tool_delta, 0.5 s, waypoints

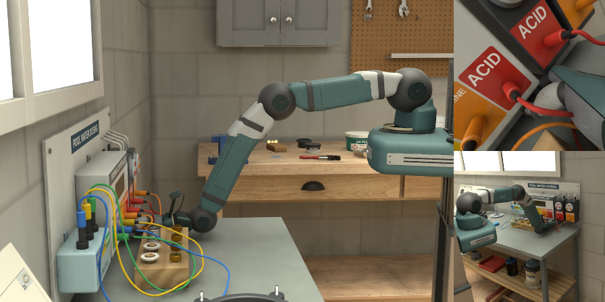R -293 434 1312, -73 13 -67, -66 12 74, 0, tips 16 36 124, 16 55 124, 6 44 68. Base. Camera 463, 0 17 99, 100 0 0

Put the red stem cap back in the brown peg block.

R497502485498499500505t500497500i500506501m500500506 B500500500
